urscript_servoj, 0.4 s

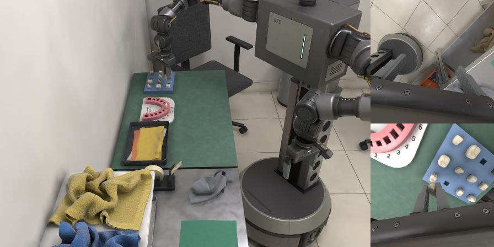R joints 92 82 -113 103 -70 -4 -76, 359 -573 104, 0 0 -100, 10 -99 0, 16. L joints 101 52 -119 132 -70 -8 -111, 379 328 149, 0 -1 -100, 99 -14 0, 108. Torso joints 758. Base. Camera 1190 850 1096, -42 -65 -63, -82 58 -5
servoj([1.6002, 1.4336, -1.9677, 1.8038, -1.2147, -0.0762, -1.3207]) # right
rq_move(219) # right
servoj([1.7570, 0.9062, -2.0732, 2.3059, -1.2223, -0.1424, -1.9403]) # left
rq_move(5) # left
set_torso([0.758])
set_base([0.000, 0.000, 0.0000])

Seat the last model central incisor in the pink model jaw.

servoj([1.5705, 1.3648, -1.9351, 1.8296, -1.2130, -0.0928, -0.9253]) # right
rq_move(255) # right
set_base([0.000, 0.000, 0.0005])
